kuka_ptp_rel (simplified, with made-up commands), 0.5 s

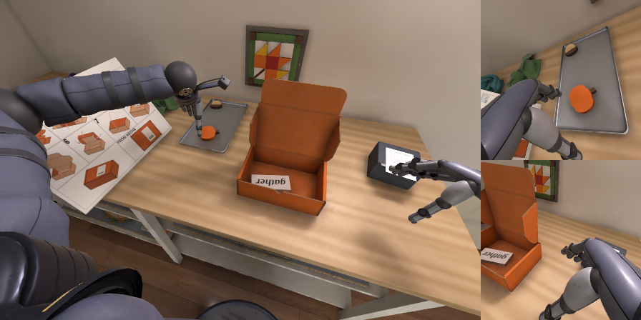R joints 40 77 -35 123 92 -46 35, 474 -214 159, -3 57 -82, 97 23 12, 96, tips 15 -12 123, 21 106 124, 4 106 125, -13 106 121, -28 104 102. L joints 97 63 -97 105 58 -80 78, 576 358 117, -1 -1 -100, -84 -54 1, 96, tips 15 11 124, 21 -100 126, 4 -104 126, -12 -105 121, -28 -103 103. Torso joints 621. Base. Camera 124 29 512, 63 25 -73, 37 -93 0

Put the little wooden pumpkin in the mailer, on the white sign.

R: PTP_REL {A1 0.16, A2 0.04, A3 0.12, A4 0.06, A5 0.12, A6 -0.18, A7 0.10}
R: GRIP(95.5)
L: PTP_REL {A1 -4.23, A2 -8.57, A3 -2.97, A4 -16.60, A5 -1.46, A6 8.84, A7 -1.81}
SET_torso({t1 -1.5})
